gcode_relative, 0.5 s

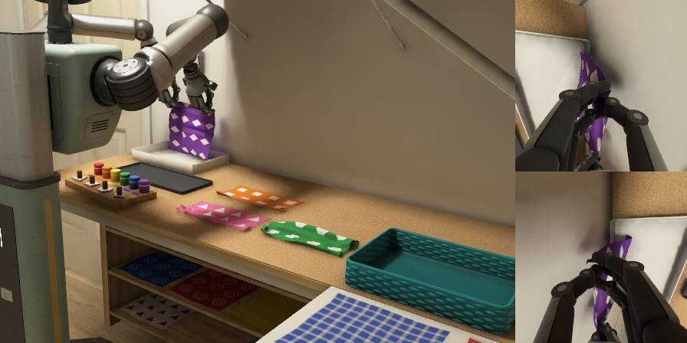R 682 -21 988, 48 -3 -87, -87 6 -48, 0, tips 0 -8 146, 23 -4 144, 0 8 149, -23 -5 144. L 706 151 989, 49 -4 -87, 87 -7 49, 0, tips 0 3 144, 23 4 144, 0 -12 150, -23 3 144. Base. Camera -1023 -1267 1373, 82 49 -28, 52 -85 3

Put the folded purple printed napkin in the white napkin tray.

T1 G91 G1 X-3.8 Y0.5 Z29.1 A-0.8 B-7.8 C0.1 S0.0
T2 G91 G1 X-6.5 Y0.5 Z28.0 A-0.5 B-7.9 C0.3 S0.0
